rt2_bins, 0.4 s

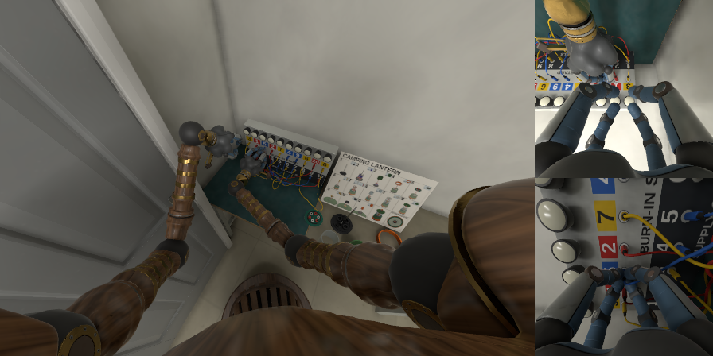R 822 -114 161, 81 -59 0, 42 57 -70, 4, tips 0 -12 179, 14 1 179, 0 11 178, -10 2 179. L 754 37 295, 52 -39 -76, -1 89 -46, 29, tips 0 25 179, 24 0 179, 0 -24 179, -24 0 179. Base. Head -10 54. Camera 109 -12 904, 57 -11 -82, -18 -98 0

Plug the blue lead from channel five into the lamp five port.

0 124 130 129 128 128 128 216 128 99 143 166 129 151 128 168 151 88 128 151 102 135 149 115 111 129 199 128 132 128 132 128 128 128 124 128 124 128 128 128 128 128 128 128
